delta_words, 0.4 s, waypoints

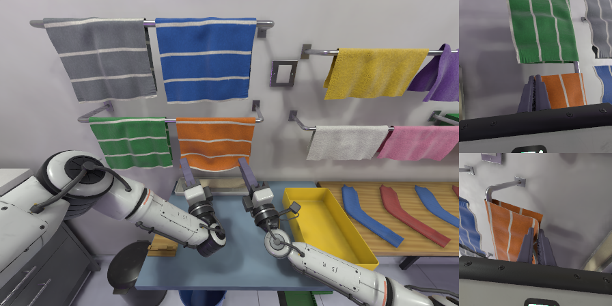R 43 336 475, -30 -30 91, 0 95 31, 9. L -152 333 471, -41 -28 87, -1 -95 -31, 3. Base. Head 0 32. Camera 576, 0 53 85, 100 0 0

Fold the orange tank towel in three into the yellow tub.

R right 2 up 39 near 32 tipnear 11 cw 1 tipleft 1 close 4 L right 2 up 37 near 29 tipnear 11 open 1 B500500500
